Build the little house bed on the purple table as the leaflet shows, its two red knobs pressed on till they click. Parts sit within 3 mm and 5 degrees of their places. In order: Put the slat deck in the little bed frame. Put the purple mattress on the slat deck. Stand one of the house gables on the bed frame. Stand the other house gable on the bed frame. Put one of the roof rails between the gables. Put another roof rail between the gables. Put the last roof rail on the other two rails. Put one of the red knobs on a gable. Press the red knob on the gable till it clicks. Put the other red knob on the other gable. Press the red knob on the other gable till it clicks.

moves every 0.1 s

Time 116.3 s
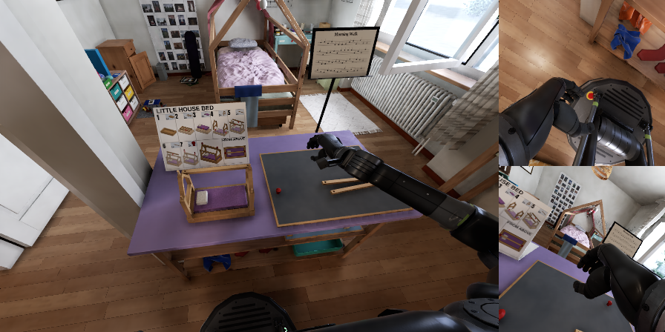C547 R564616378480586547490451587028t513526624i521569625m504568625r488569622l472571609e624585274 L435732239576565504562429466060t515491624i521416626m504416625r488415622l472413609e425620184 E492546

R552521507492501499500
R552520508490500498500
R552520508488500498500
R551519508486500497500
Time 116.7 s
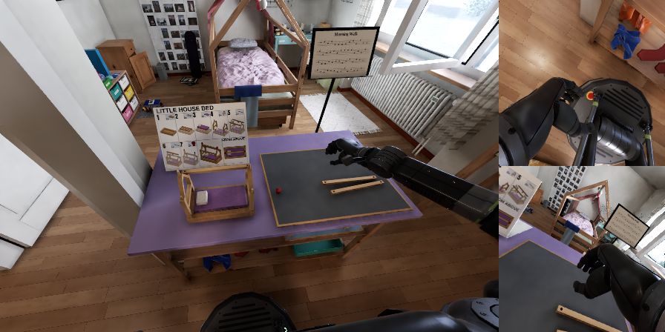C547 R585625380482592534489464593028t513526624i521569625m504568625r488569622l472571609e629574272 L435732239576565504562429466060t515491624i521416626m504416625r488415622l472413609e425620184 E492546

R551519508485500497500
R550518509485500497500
R550519509484499497500
R548523508484499497500
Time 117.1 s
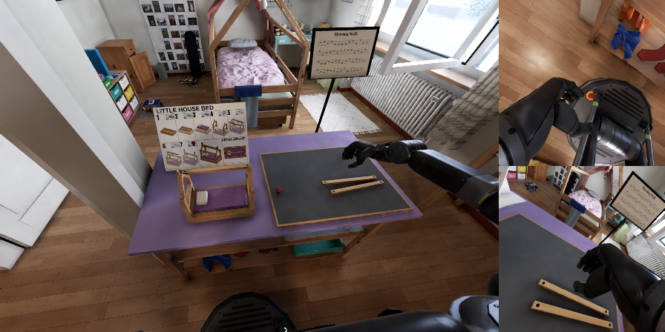C547 R606633382486598513488486598028t513526624i521569625m504568625r488569622l472571609e627571277 L435732239576565504562429466060t515491624i521416626m504416625r488415622l472413609e425620184 E492546

R544527508486499497500
R533534505489499498500
R521536504493499498500
R511533502
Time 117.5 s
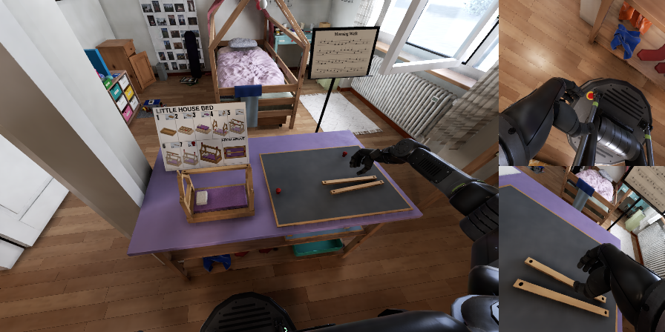C547 R618647384487599499486499599028t513526624i521569625m504568625r488569622l472571609e620578286 L435732239576565504562429466060t515491624i521416626m504416625r488415622l472413609e425620184 E492546

R504525501499500499500
R501514500
hold
hold
hold
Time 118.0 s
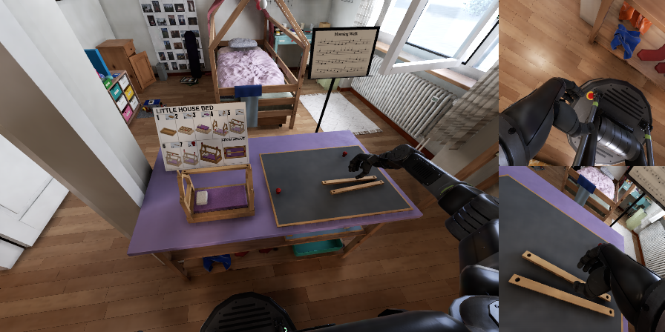C547 R619652384488599499486500599028t513526624i521569625m504568625r488569622l472571609e616582288 L435732239576565504562429466060t515491624i521416626m504416625r488415622l472413609e425620184 E492546

hold
hold
R497499501
hold
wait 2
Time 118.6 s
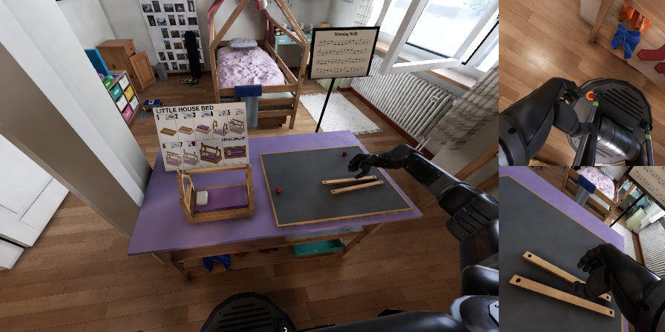C547 R619652384488599499487500599028t513526624i521569625m504568625r488569622l472571609e617582288 L435732239576565504562429466060t515491624i521416626m504416625r488415622l472413609e425620184 E492546

R499507501
R499515502499501499500
R498522502
R499522502
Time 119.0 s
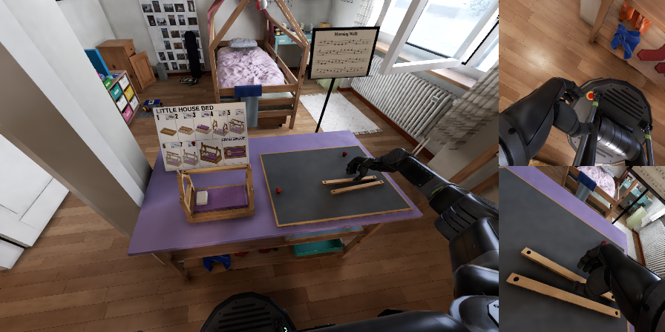C547 R619659384488599498487501599028t513526624i521569625m504568625r488569622l472571609e614584290 L435732239576565504562429466060t515491624i521416626m504416625r488415622l472413609e425620184 E492546

R499519501
R499513501
R499507501
hold
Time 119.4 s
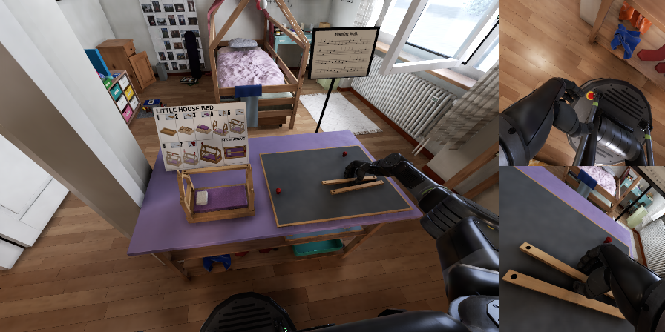C547 R619663384488599498487500599028t513526624i521569625m504568625r488569622l472571609e610588292 L435732239576565504562429466060t515491624i521416626m504416625r488415622l472413609e425620184 E492546

Rm500501501
Rm501502501
Rm501503501
Rt501511500i500493500r500491500
Rm500504502
Ri500493500m499504502
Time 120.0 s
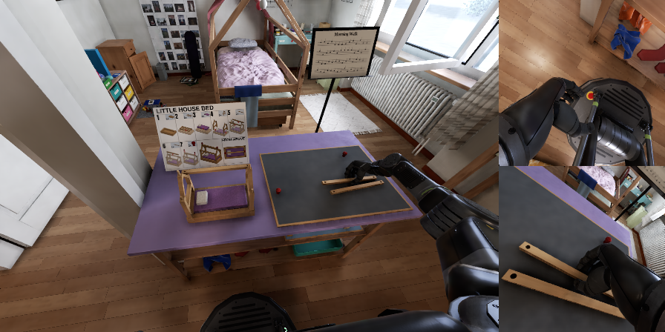C547 R619663384489599498487500599018t514533624i521564626m505568625r488563622l472571609e610588293 L435732239576565504562429466060t515491624i521416626m504416625r488415622l472413609e425620184 E492546

Rt500505500i500493500m498505502
Rt501507499i500493499m497505502r499496499
Rt501510498i499493499r499495498
Rt502513497i499493499r499495498
